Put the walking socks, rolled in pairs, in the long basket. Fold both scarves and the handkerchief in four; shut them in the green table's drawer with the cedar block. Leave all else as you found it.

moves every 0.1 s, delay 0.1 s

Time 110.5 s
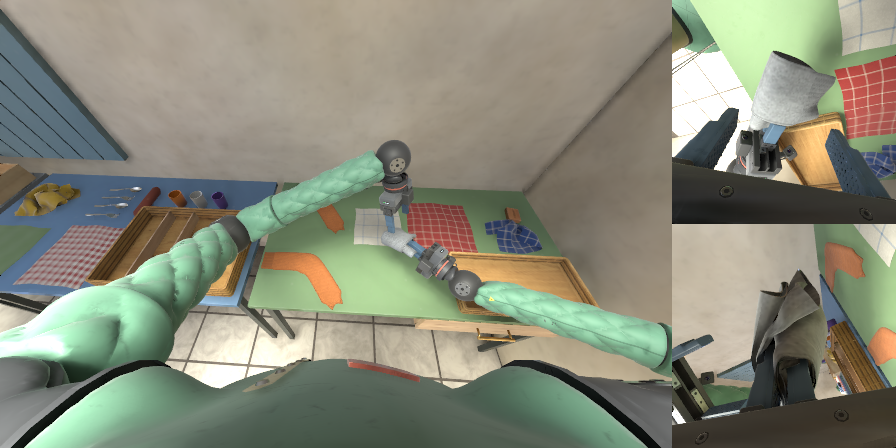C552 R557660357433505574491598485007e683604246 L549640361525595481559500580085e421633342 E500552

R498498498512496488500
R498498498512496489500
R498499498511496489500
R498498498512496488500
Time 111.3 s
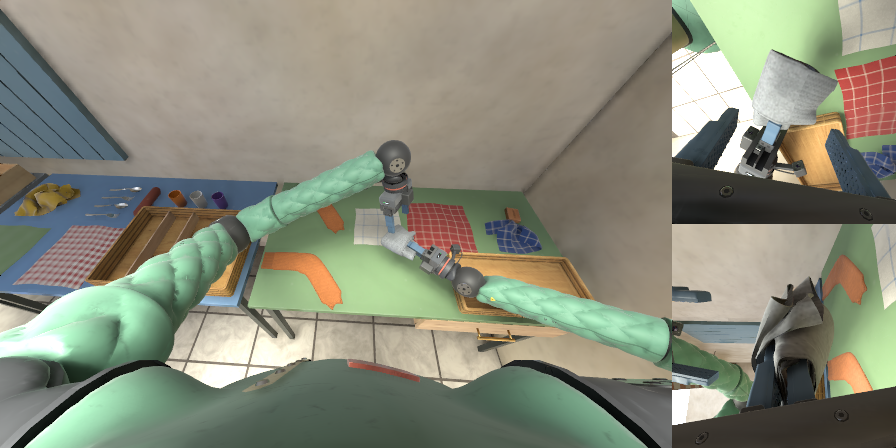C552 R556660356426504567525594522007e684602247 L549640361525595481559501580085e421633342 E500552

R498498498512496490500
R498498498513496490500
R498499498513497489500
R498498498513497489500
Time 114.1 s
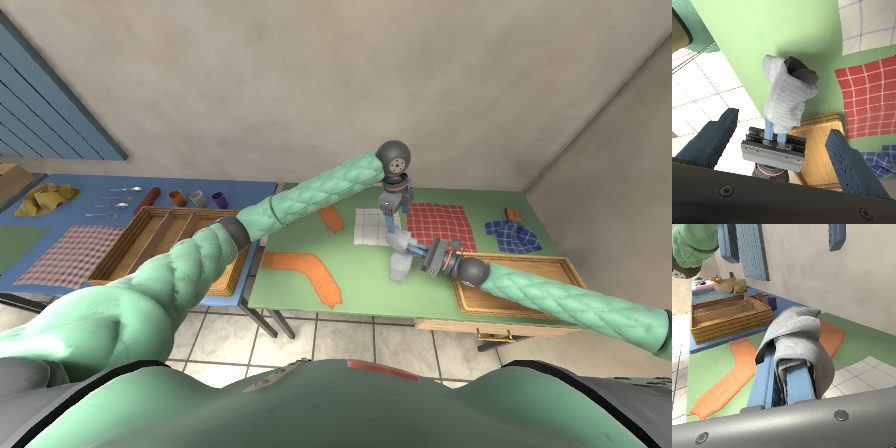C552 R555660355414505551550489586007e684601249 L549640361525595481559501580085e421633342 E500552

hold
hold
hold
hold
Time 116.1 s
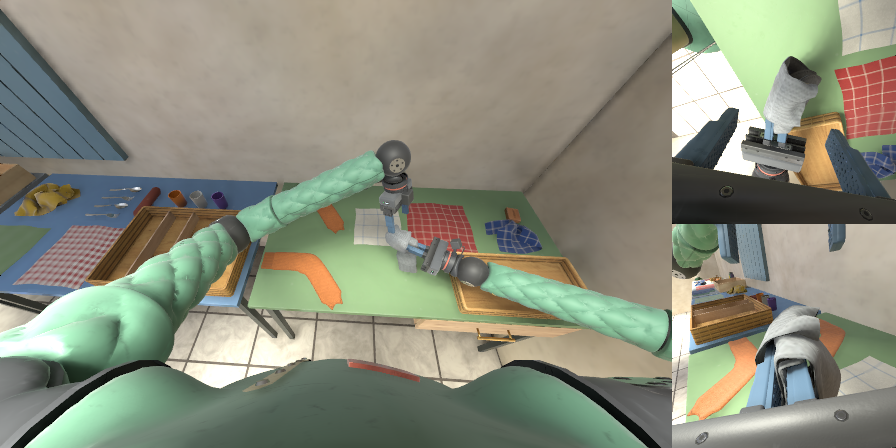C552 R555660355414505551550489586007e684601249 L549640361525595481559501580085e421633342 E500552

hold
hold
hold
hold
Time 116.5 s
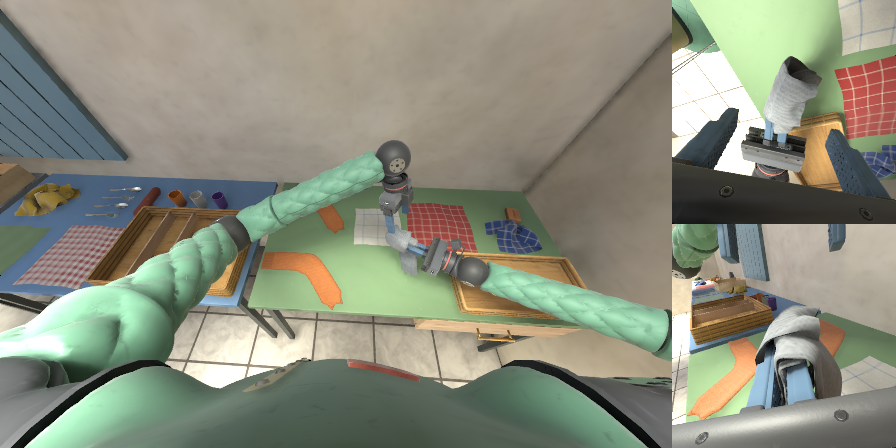C552 R555660355414505551550489586007e684601249 L549640361525595481559501580085e421633342 E500552

hold
hold
hold
hold
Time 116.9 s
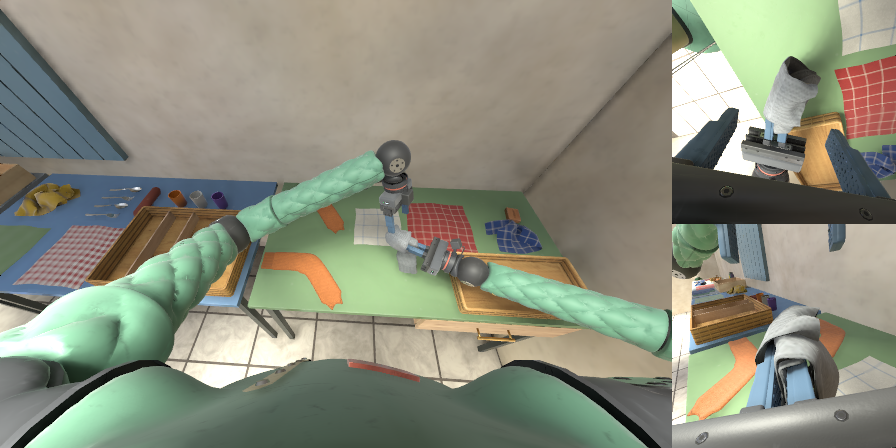C552 R555660355414505551550489586007e684601249 L549640361525595481559501580085e421633342 E500552

hold
hold
L500502498501499501500
L501506497502498503503
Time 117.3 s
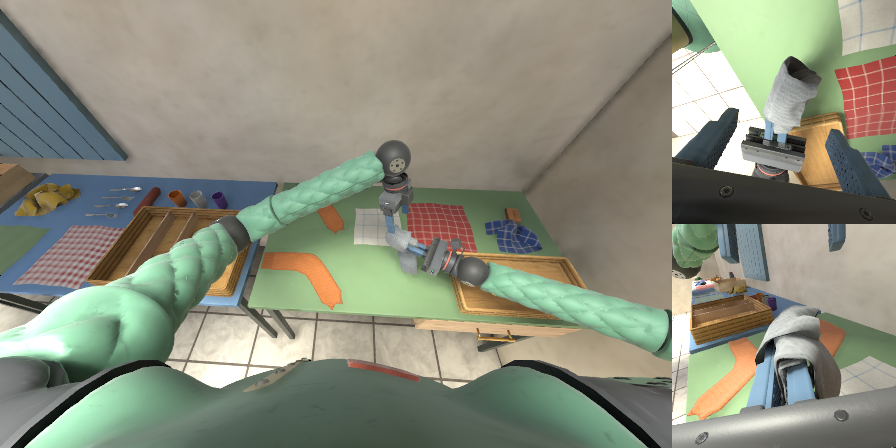C552 R555660355414505551550489586007e684601249 L549641361524595482559500581085e421633342 E500552

L503510496504498505500
L505513495505497506507
L505516495506496508500
L504519495506496509503
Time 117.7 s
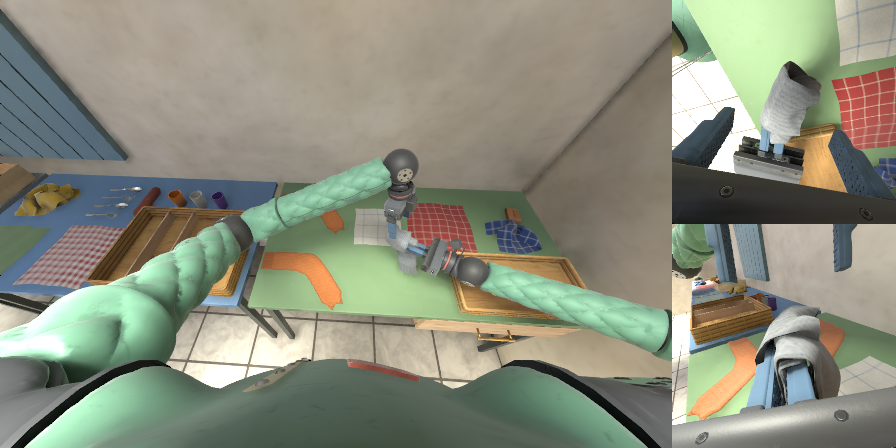C552 R555660355414505551550489586007e684601249 L551646360517598488556500583092e424633342 E500552

L503519496506496509500
L501519497506496508500
L500519498504498505500
L500520498
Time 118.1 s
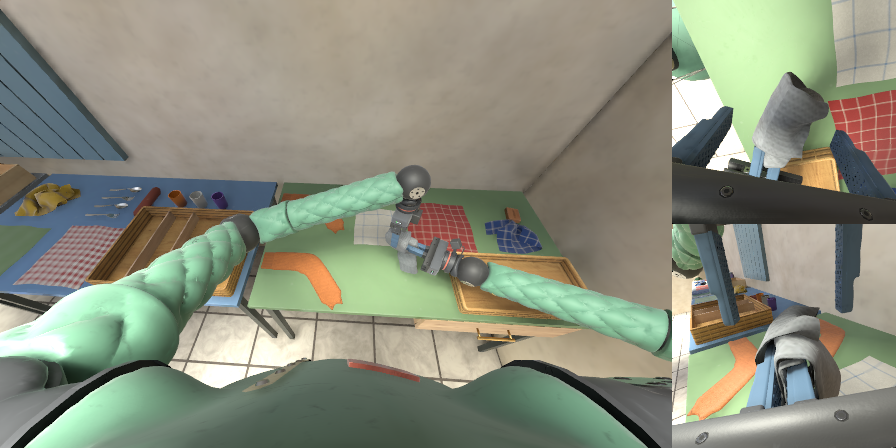C552 R555660355414505551550489586007e684602249 L552656359505600497551500586095e429633343 E500552

L500520498e502504497
L500519498
L500519498
L500518498
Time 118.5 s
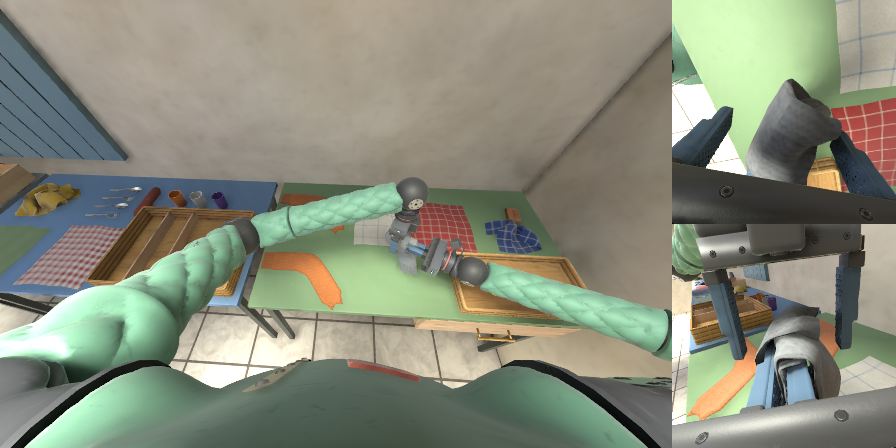C552 R555660355414505551550489586007e684602249 L553665358505600497551500586095e428635340 E500552

L499512499
L499508499
L499504499
hold
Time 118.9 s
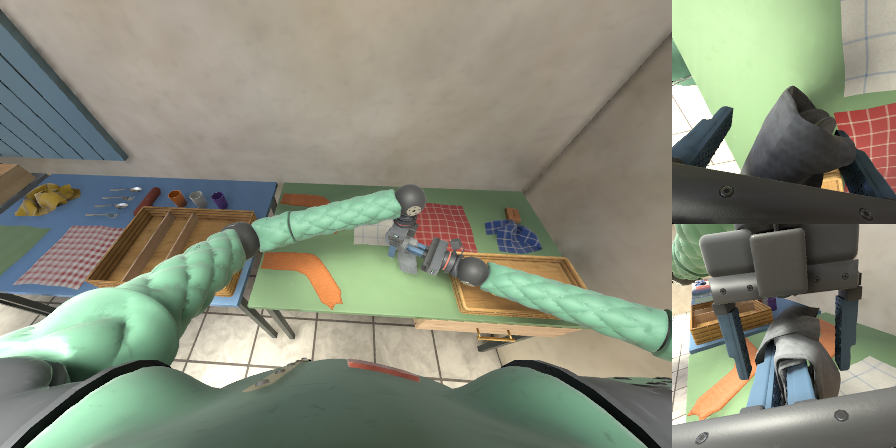C552 R555660355414505551550489586007e684602249 L553669358505600497551500586095e428637339 E500552

hold
hold
L499498499500499500495
hold
L499499499500500500495
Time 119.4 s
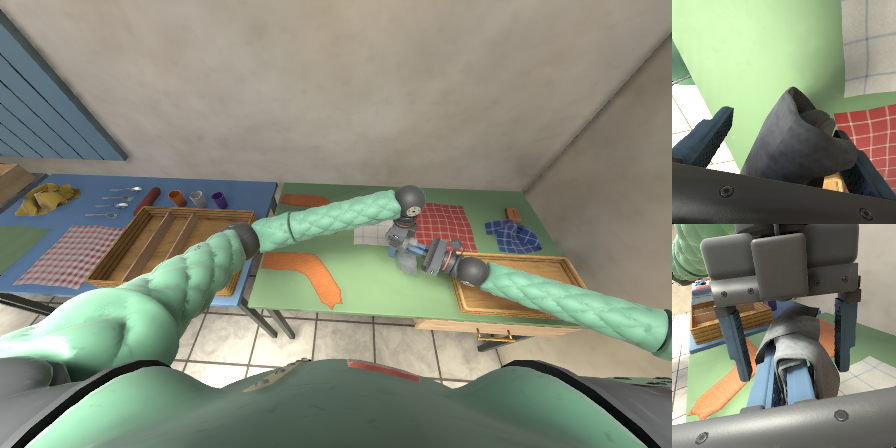C552 R555660355414505551550489586007e684602249 L553669358505600497551500586090e428637339 E500552

L499499499500500500495
hold
L499498499501500500495
hold
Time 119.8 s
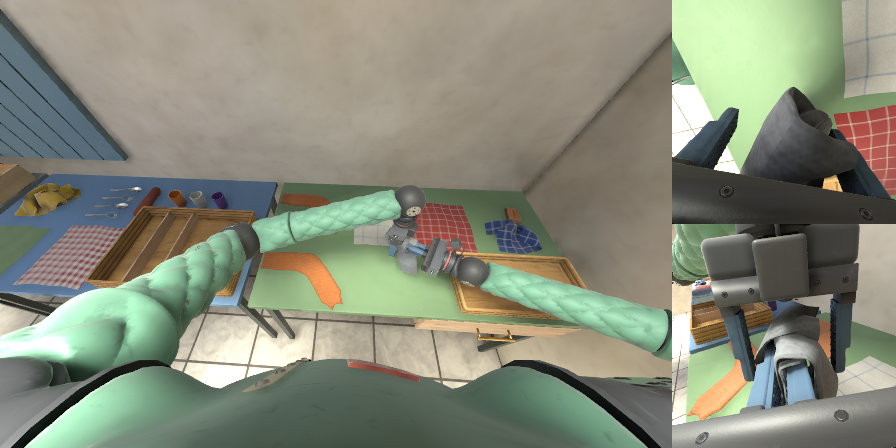C552 R555660355414505551550489586007e684602249 L553670358505600497551500586080e428637339 E500552

L499498498500500500495
hold
L499499499
L499499499500500500495
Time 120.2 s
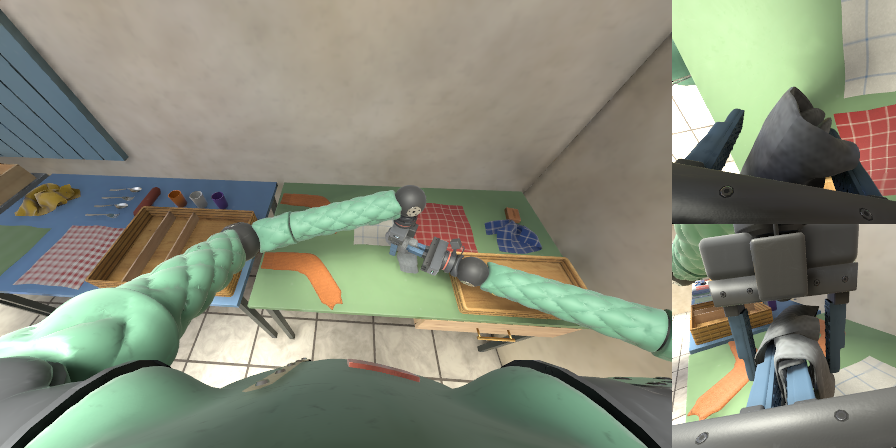C552 R555660355414505551550489586007e684602249 L553669358505600497551500586075e428637339 E500552

hold
L499498498500500500495
hold
L499499499500500499495
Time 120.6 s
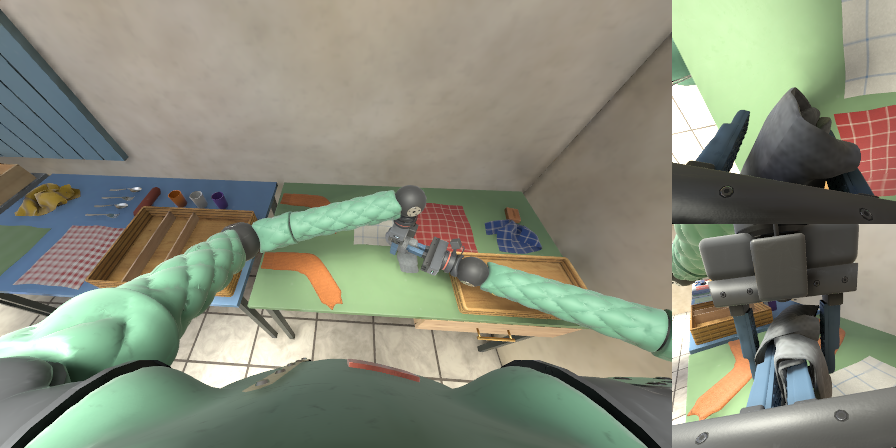C552 R555660355414505551550489586007e684602249 L553669358504600497551500586065e428637339 E500552

hold
L499498499500500500495
L499498499
hold
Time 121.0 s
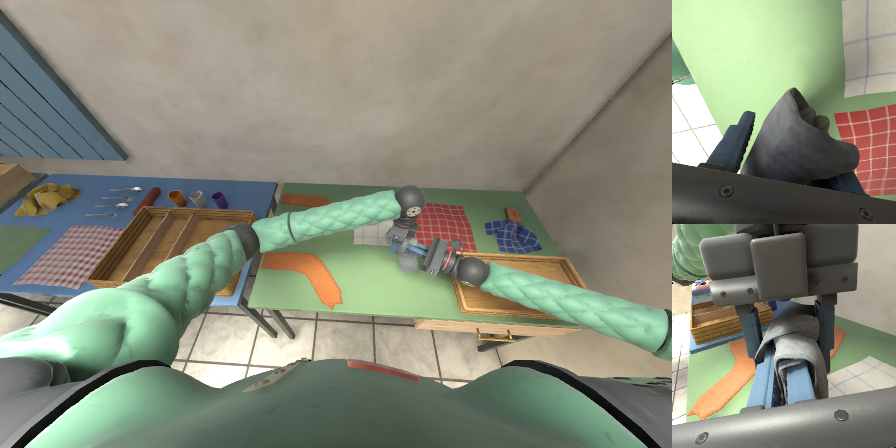C552 R555660355414505551550489586007e684602249 L553669358505600497551500586055e428637339 E500552

L499499499500500500495
hold
L498498498501500500495
hold
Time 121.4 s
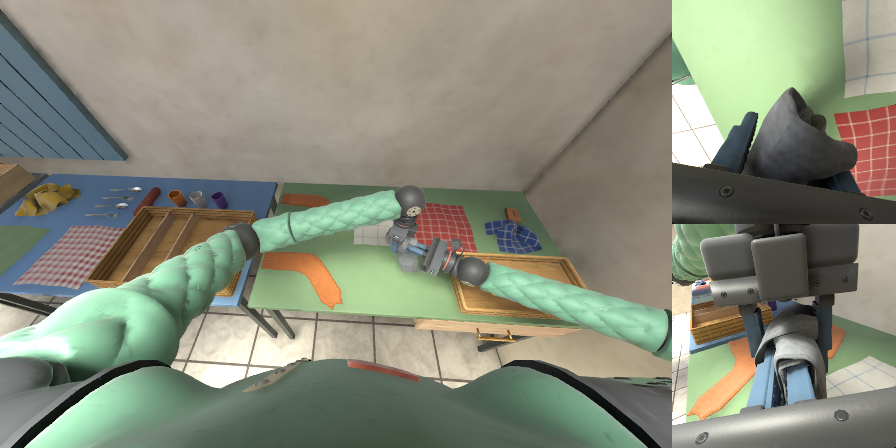C552 R555660355414505551550489586007e684602249 L553669358505600497551500586045e428637339 E500552

L499499498500501500495
L499499499
hold
hold
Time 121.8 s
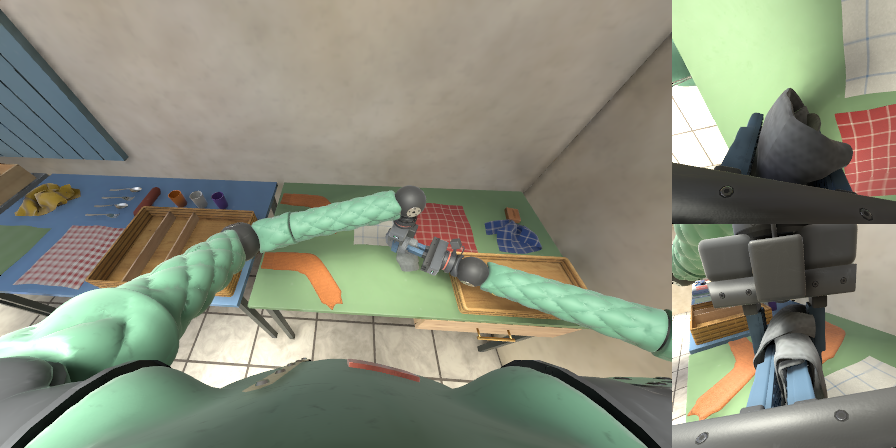C552 R555660355414505551550489586007e684602249 L553670358505600497551500586040e428637339 E500552

hold
hold
hold
hold
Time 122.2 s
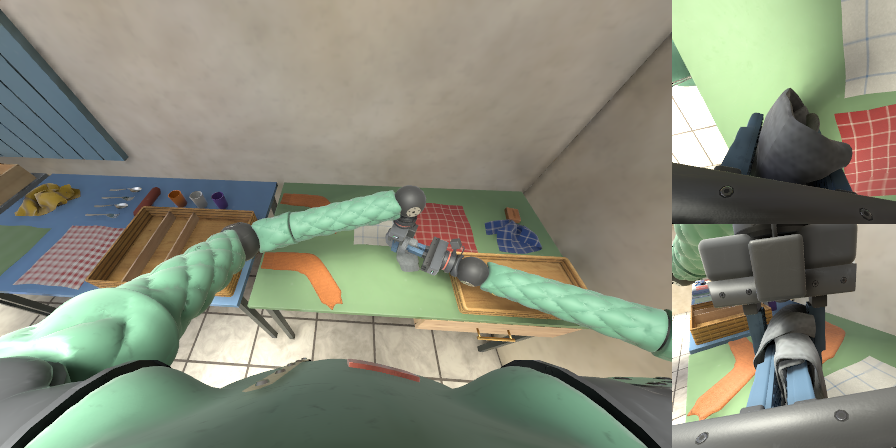C552 R555660355414505551550489586007e684602249 L553670358505600497551500586040e428637339 E500552

hold
hold
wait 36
L499498499500500500495
L499498498
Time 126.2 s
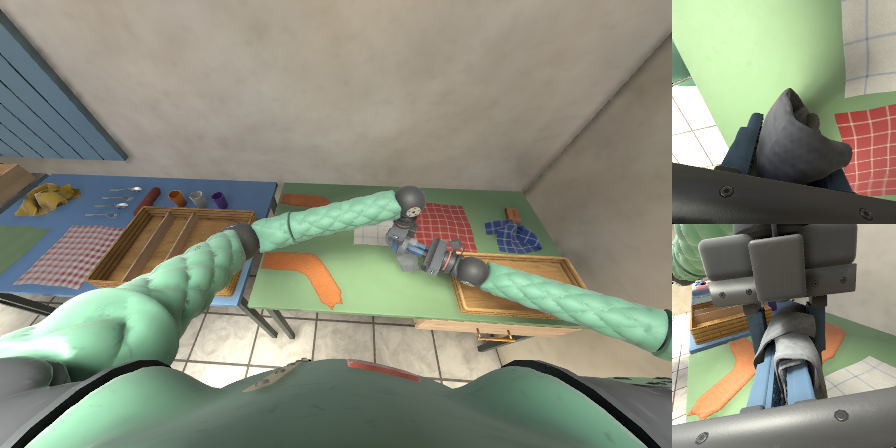C552 R555660355414505551550489586007e684602249 L553670358505600497551500586040e428637339 E500552

hold
L499499498500500500495
hold
L499499499500500500497
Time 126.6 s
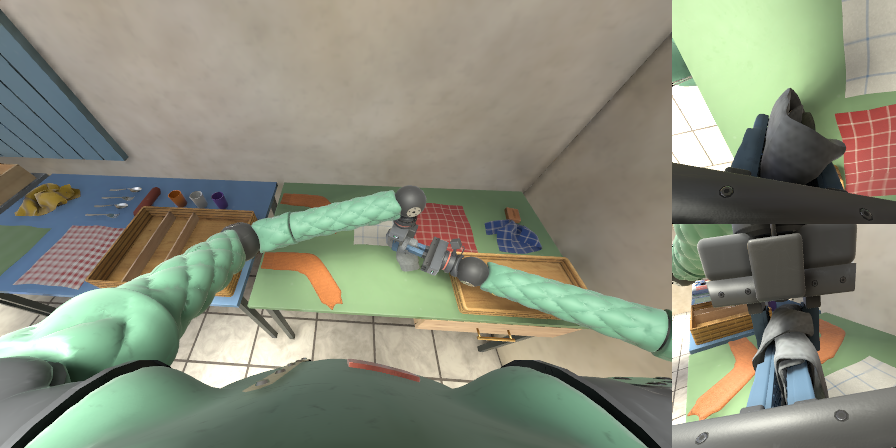C552 R555660355414505551550489586007e684602249 L553670358504600497551500586031e428637339 E500552

hold
L499498499
L499498499500500499495
hold
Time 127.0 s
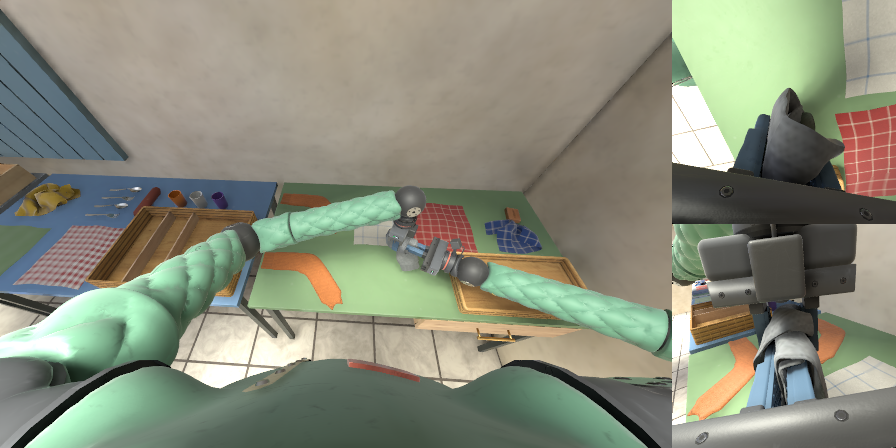C552 R555660355414505551550489586007e684602249 L553669358504600497551500586024e428637339 E500552

L499499499500500500495
hold
L499498498500500500495
hold
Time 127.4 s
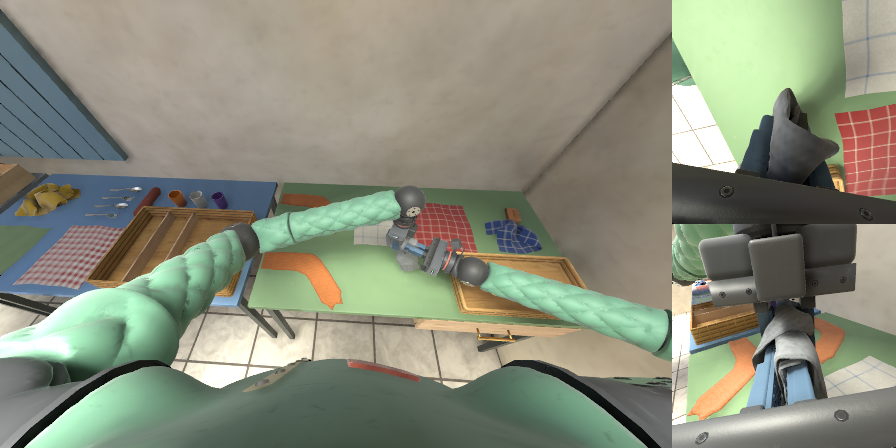C552 R555660355414505551550489586007e684601249 L553670358505600497551500586019e428637339 E500552

hold
L499499499500500500495
hold
L499499499500500500505
hold
L499498498500500500505
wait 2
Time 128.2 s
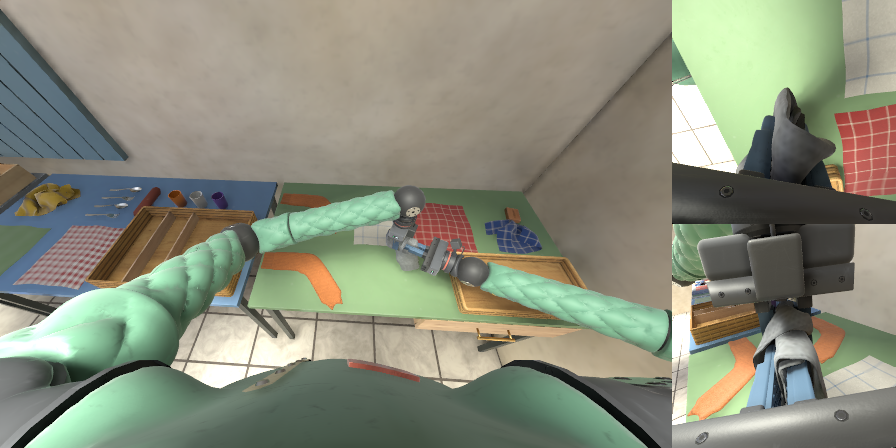C552 R555660355414505551550489586007e684601249 L553669358505600497551500586018e427638339 E500552

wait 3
R499499499500500500509
hold
L499499499500500500505
hold
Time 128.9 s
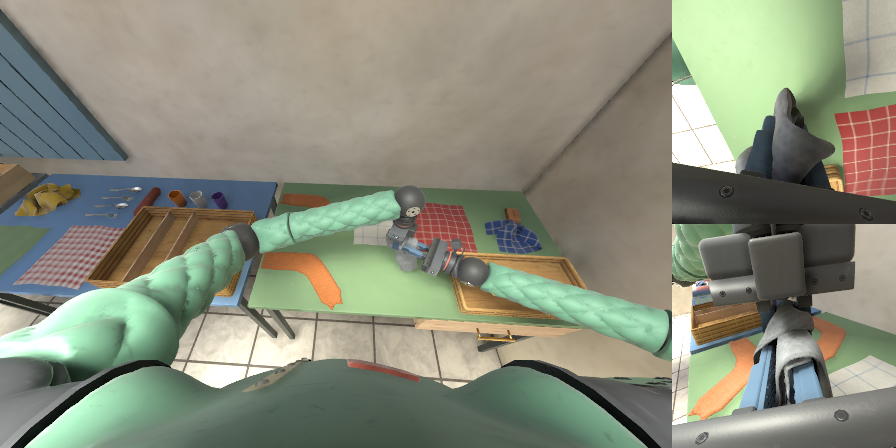C552 R555661355414505551550490586015e684601249 L553670358505600497551500586016e428638339 E500552

hold
L499498498500500500505
hold
hold
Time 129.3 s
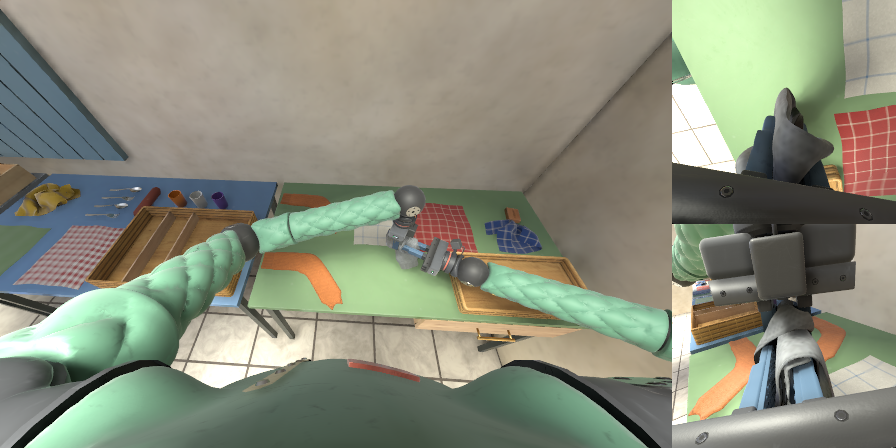C552 R555661355414505551550489586015e684601249 L553669358505600497550500586015e428638339 E500552

hold
hold
hold
L497499499
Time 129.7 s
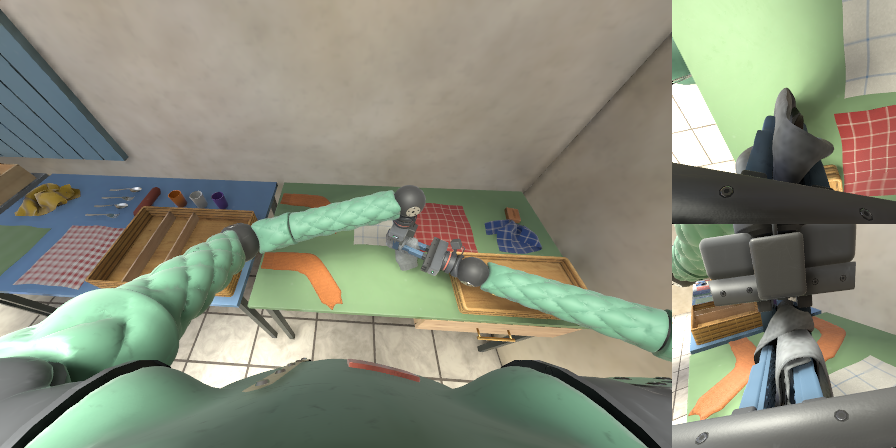C552 R555661355414505551550489586015e684601249 L553669358505600497550500586015e428638339 E500552

L495499501
L494499502500501500505e499496504
R499498499 L493499502
L493499502
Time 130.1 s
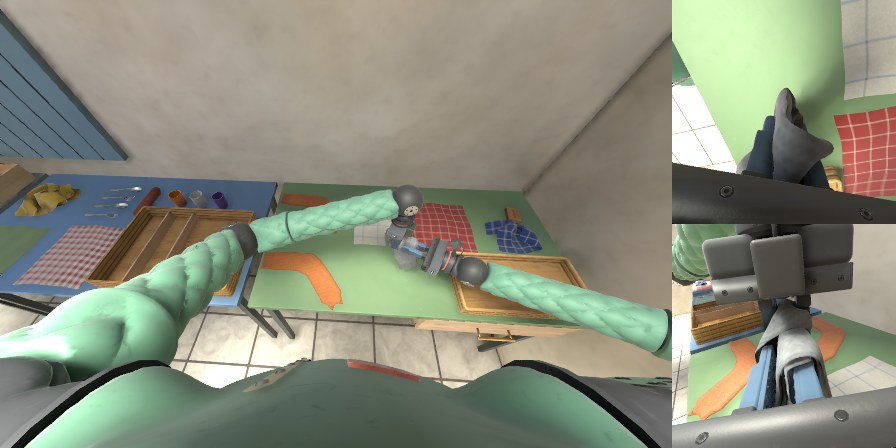C552 R555660355414505551550489586016e684601249 L551669359505600497551500586015e426637339 E500552

L494498502501500500505
L494499502
L494499502
L493499502
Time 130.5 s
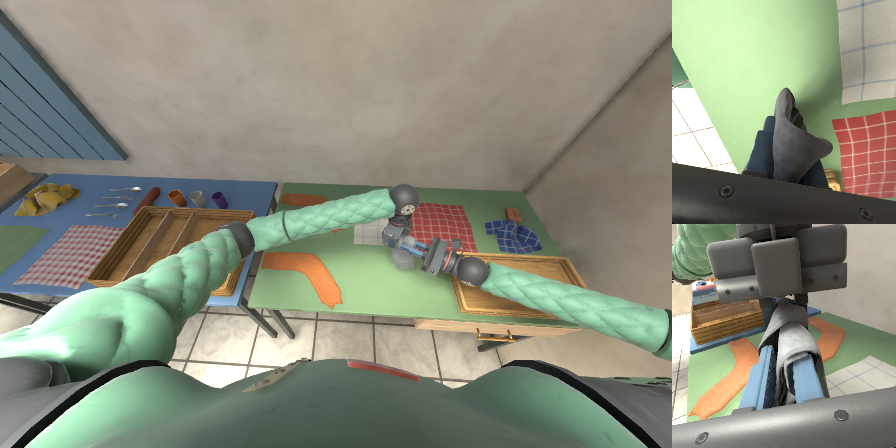C552 R555660355414505551550489586016e684601249 L549670360505600498551500586014e424636339 E500552

L493499502
L494499502
L494499502
L494499502
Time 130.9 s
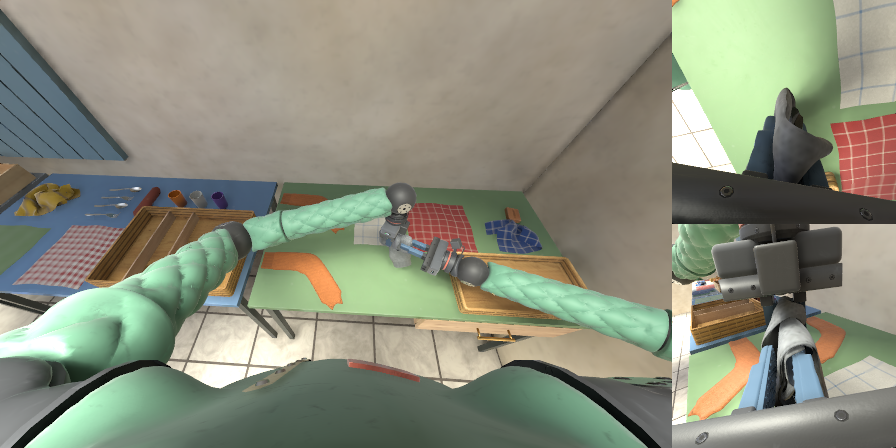C552 R555660355414505551550489586016e684601249 L547670361505600498551500586014e422636339 E500552

L494499502
L494499502
L494498502
L494498502
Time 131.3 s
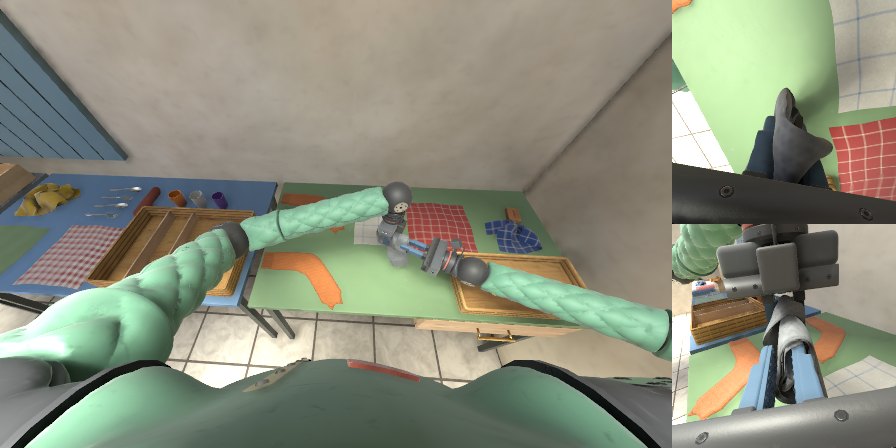C552 R555660355414505551550489586016e684601249 L545670363505600498551500586014e420636339 E500552

L494499502
L494499502
L494499502
L494499502
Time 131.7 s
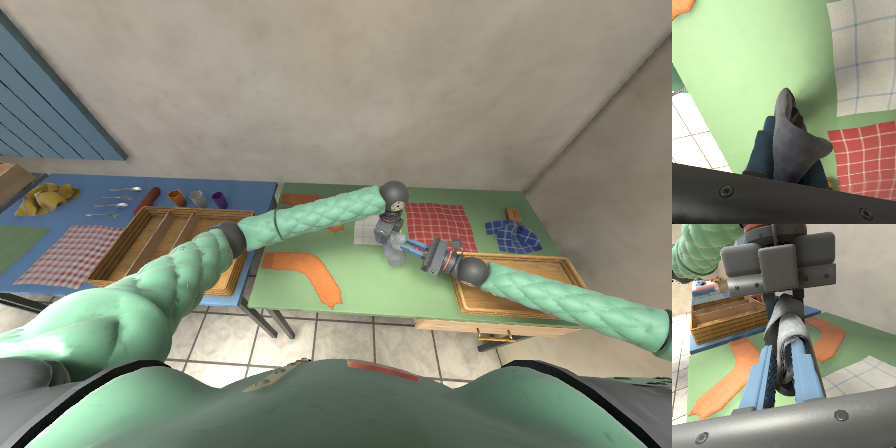C552 R555660355414505551550489586016e684601249 L543670364505600498551500586014e418636339 E500552

L494499502
L494499502
L494498502
L494498501
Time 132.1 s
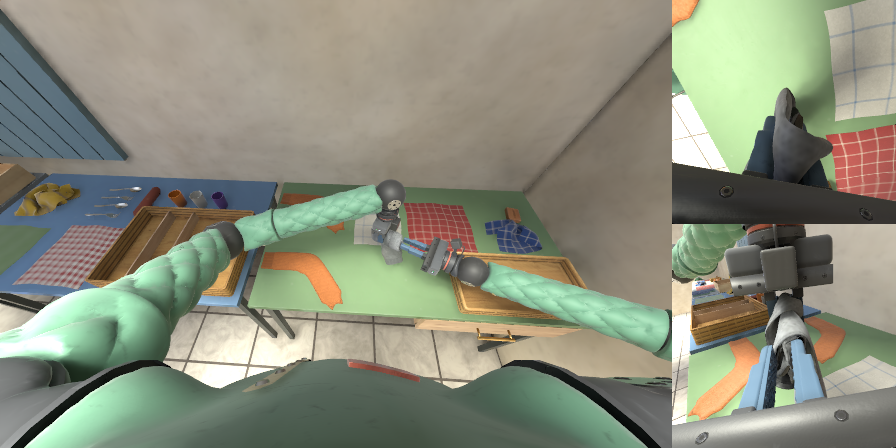C552 R555660355414505551550489586016e684601249 L540670365505600498551500586014e416635339 E500552

L494499501
L494499502e499496503
L494499502
L494499502
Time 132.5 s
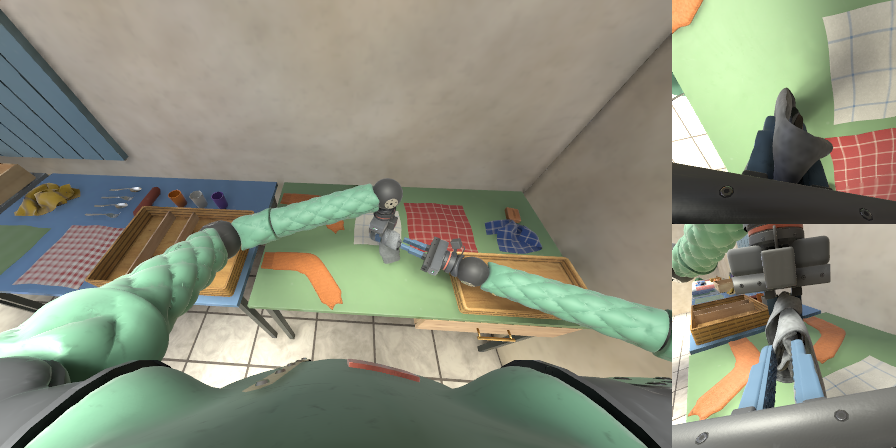C552 R555660355414505551550489586016e684601249 L538670367505600498551500586014e414634339 E500552

L494499502
L494498502
L494498502
hold
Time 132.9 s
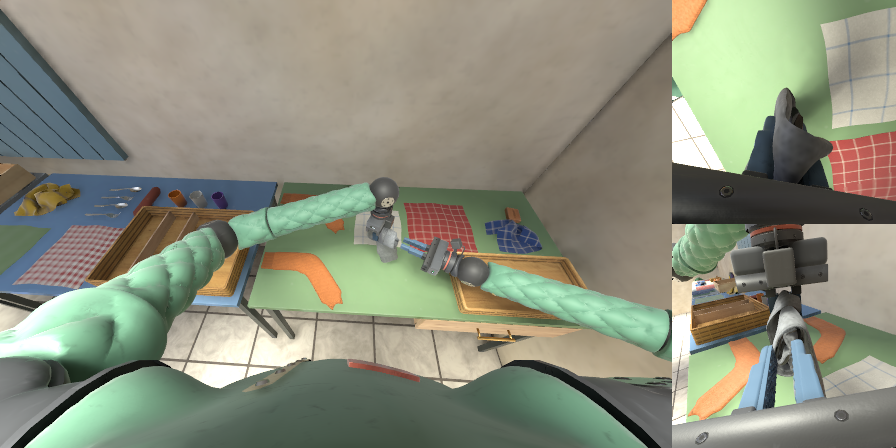C552 R555660355414505551550489586016e684601249 L536670368505600498551500586014e413634339 E500552

hold
hold
hold
hold
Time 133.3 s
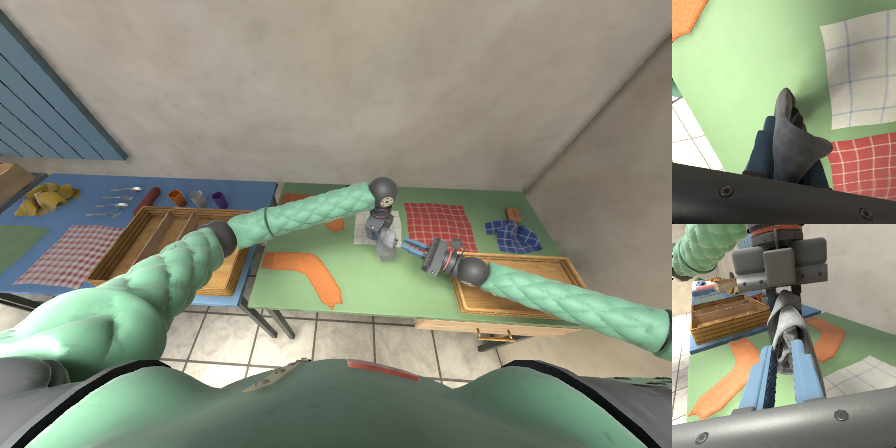C552 R555660355414505551550489586016e684601249 L536670368505600498551500586014e412634339 E500552

hold
hold
hold
hold
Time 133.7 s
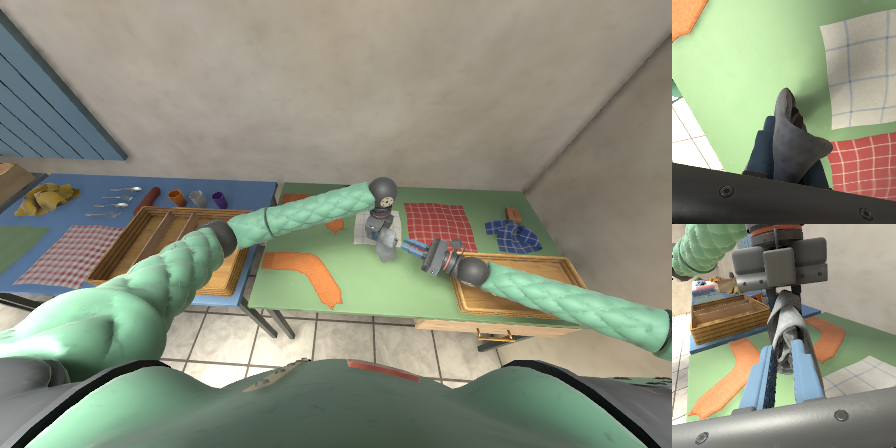C552 R555660355414505551550489586016e684601249 L536670368505600498551500586014e412634339 E500552

hold
L499499499
hold
R499497499499500501500
R499496500498500503500
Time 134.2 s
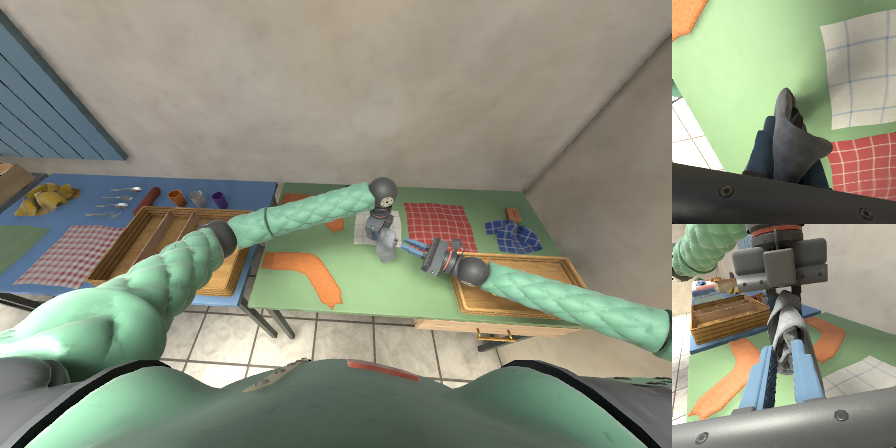C552 R555660355414505551550490586016e684601249 L536670368505600498551500586014e412634339 E500552

R500495501496501505500
R500494502494502506500
R500492502492502508500
R501491503490502510500
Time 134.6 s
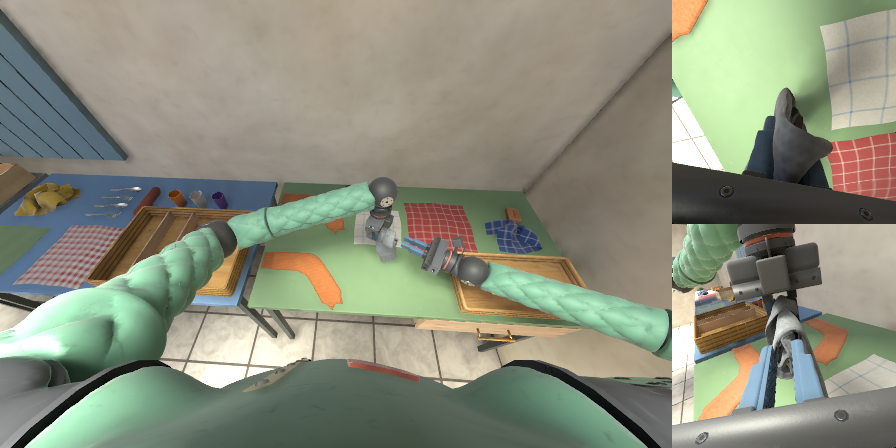C552 R556658356415502552552500585016e684601249 L536670368505600498551500586014e412634339 E500552

R502489504488503512500e500498506
R503488506487504513500
R504487507486504515500
R505486507485503517500
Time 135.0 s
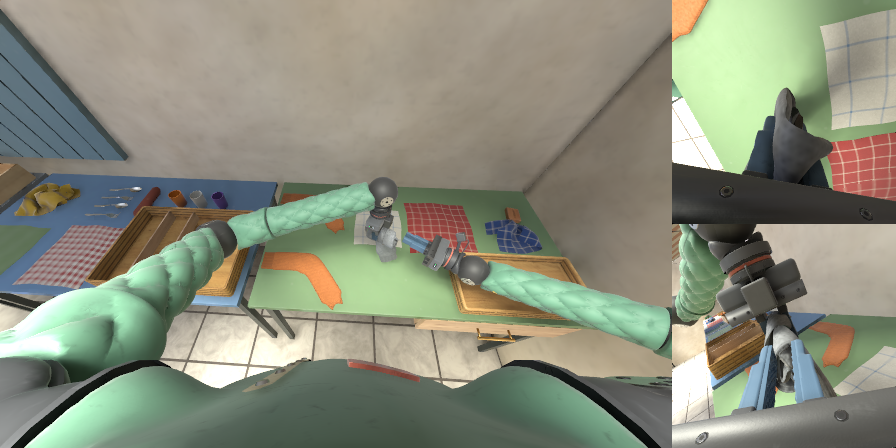C552 R557654359417497556554525581016e684601249 L536670368505600498551500586014e412634339 E500552

R506485509483504520500
R507485510482504521500
R509485511481504523500
R511484512480505525500
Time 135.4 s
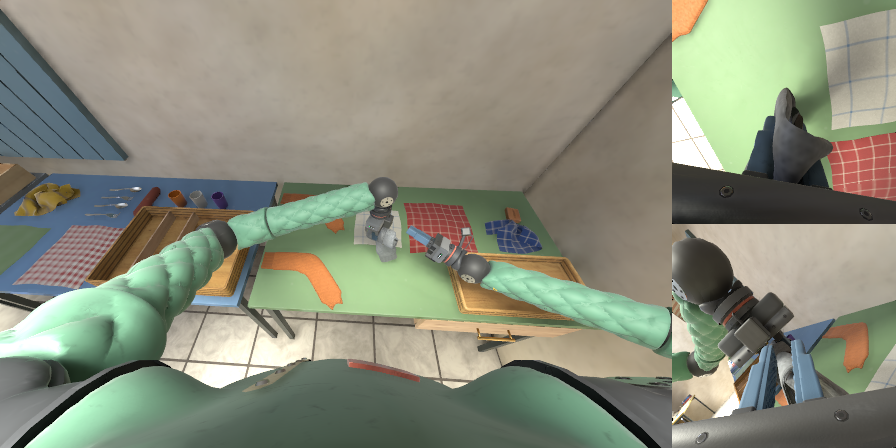C552 R561649363423488562545559567016e684601249 L536670368505600498551500586014e412634339 E500552

R513484513479505527500
R515485514480505528500
R517485515479505530500e499501504
R519487516479505531500e499501504
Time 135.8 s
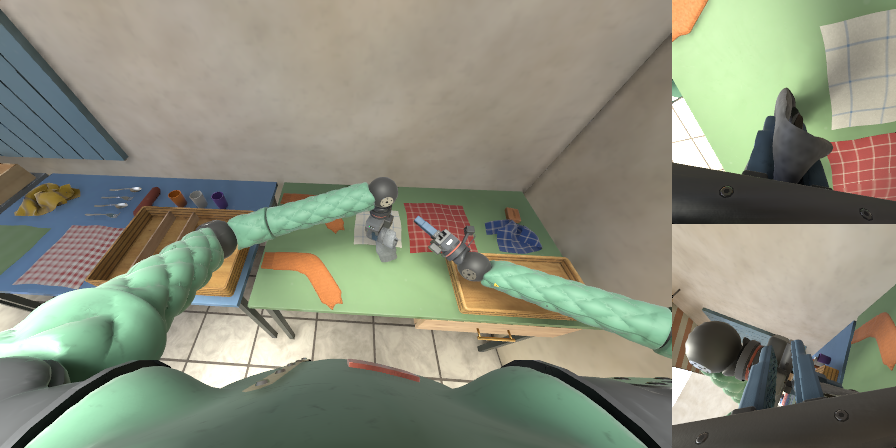C552 R567643370434480573517590540016e685601249 L536670368505600498551500586014e412634339 E500552

R521488517479506533500e499502503
R523491516479506535500
R526492516479506537500
R528495516480507538500e498504501
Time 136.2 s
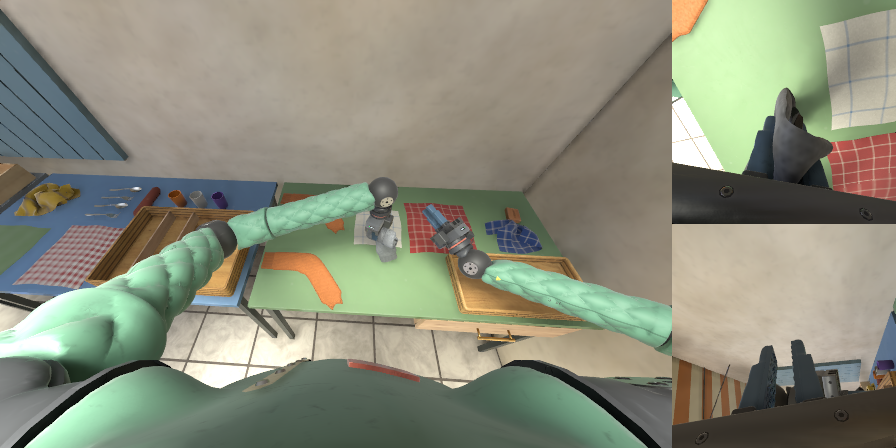C552 R577639377452476585470595509016e685600249 L536671368505600498551500586014e412634338 E500552

R529498515481508539500e498504502
R531501514481509542500e498505502
R532505513483510542500e499505500
R533508511484511543500e498505501
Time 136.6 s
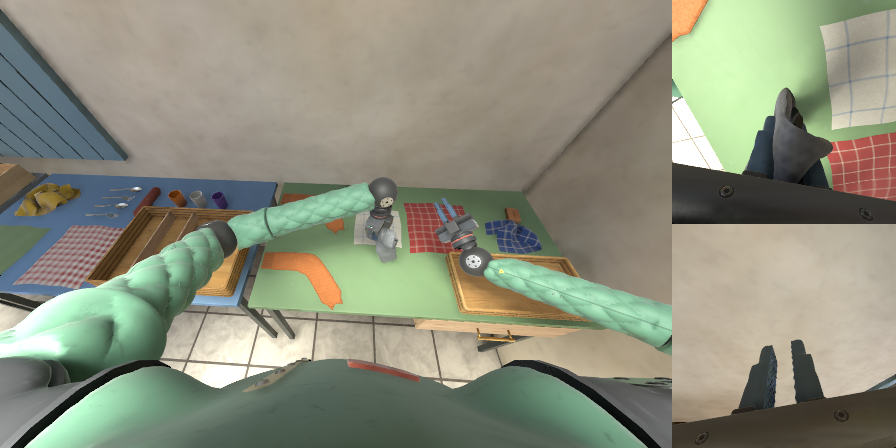C552 R590639384476481595421561492016e685600249 L536670368505600498551500586014e412634339 E500552

R533511509485512543500e498504501
R533514506486513544500e498505501
R532517503487514543500e498505501
R530521499488516543500e498505501
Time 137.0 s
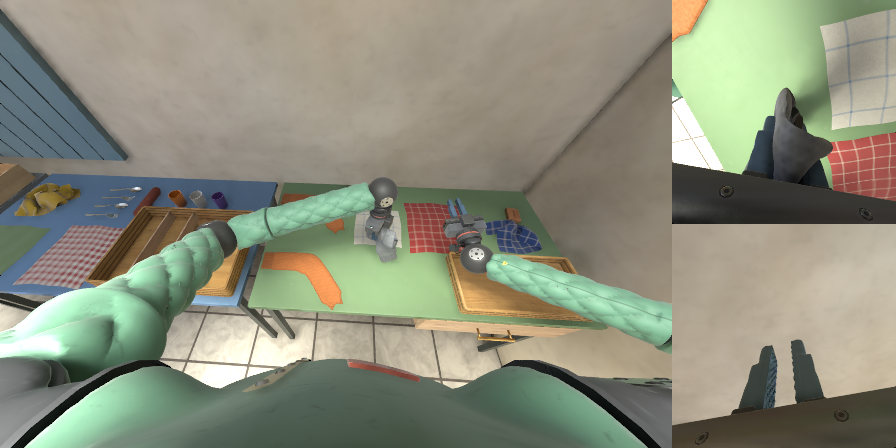C552 R605645388501495600400500501016e685600248 L536670368505600498551500586014e412634338 E500552

R529523496489518543500e498504501
R526525493490519542500e498504501
R523525491491520539500e498505502
R520525489492522537500e498506502
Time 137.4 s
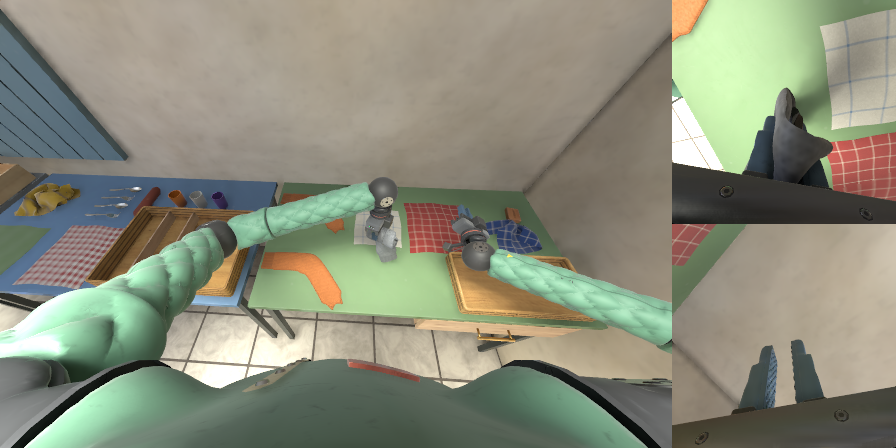C552 R617656387523519595423444530016e685601248 L536671368505600498551500586014e412634338 E500552

R517525486492523536500e497505503
R515524485492523534500e498504502
R512522485492523531500e498505503
R509520484492523529500e498505504
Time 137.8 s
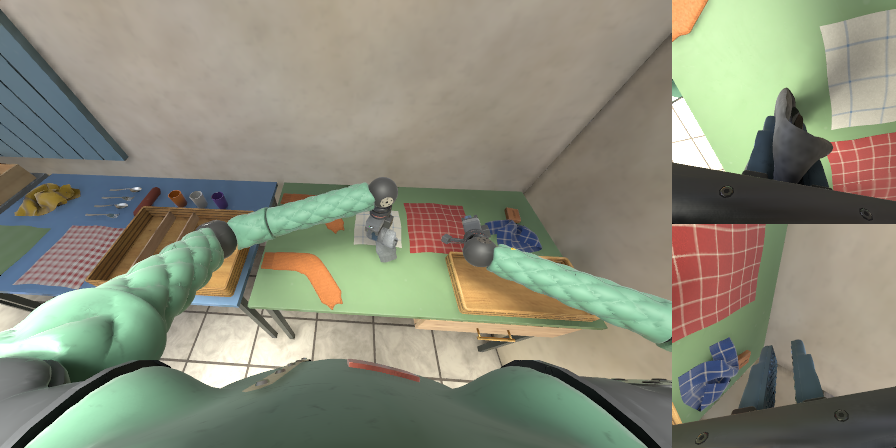C552 R625667381536546581475421556016e685601248 L536671368505600498551500586014e412634338 E500552

R507517484492523526500e498504504
R504515483492523524500e497505504
R500513483492522522500e497506504
R498511484492521520500e498506504
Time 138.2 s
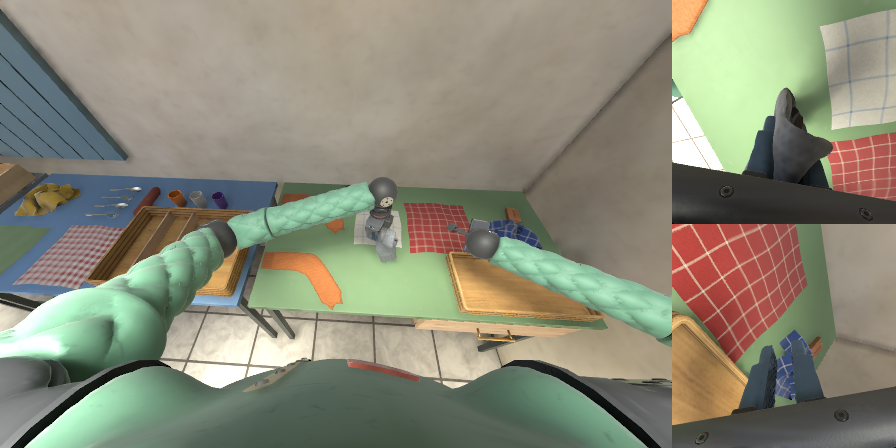C552 R628675375538569562526428564016e684601248 L536671368505600498551500586014e412634338 E500552

R496508484492520519500e498505504
R494506484492519518500e498505504
R492505483492519517500e498505504
R490503483492518516500e497505504
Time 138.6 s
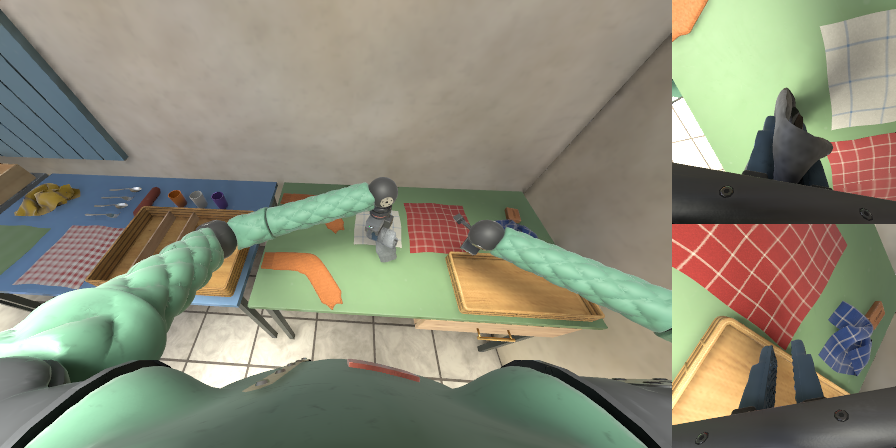C552 R626679368532585542562448559016e684601249 L536670368505600498551500586014e412634338 E500552

R490500484492517514500e497505504
R489500485492516513500e497506504
R488499485492515512500e497506504
R489497486492513511500e497505504
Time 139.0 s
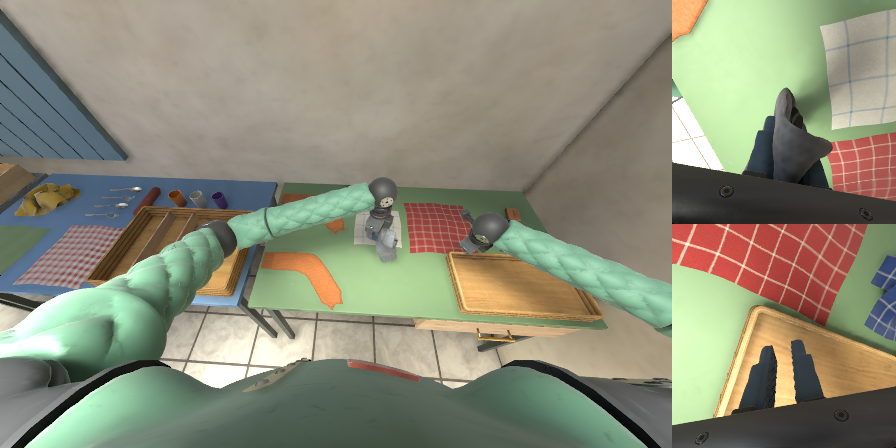C552 R622681362521595524584470545016e684602249 L536671368505600498551500586014e412634338 E500552

R489496487493512510500e498504504
R489496488493511509500
R490495490493510508500
R490495491494509507500
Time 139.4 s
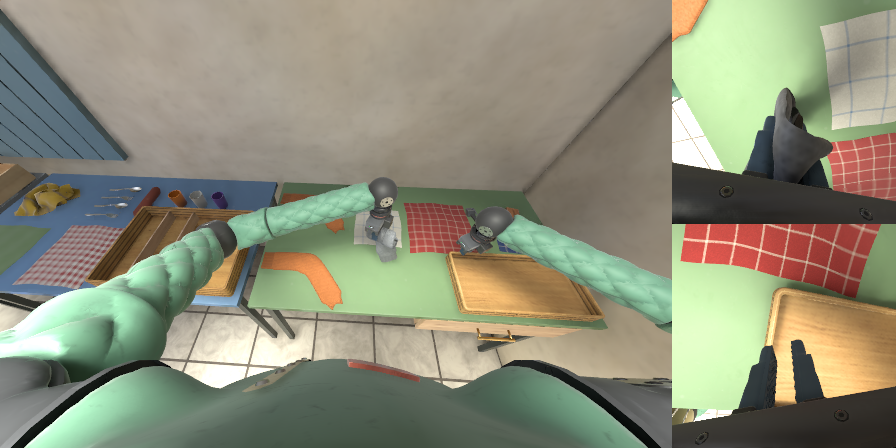C552 R617679357510599511594487531016e684602250 L536670368505600498551500586014e412634338 E500552

R491495491495507506500
R492495492496506505500
R494495494496505504500
R495495495497504503500
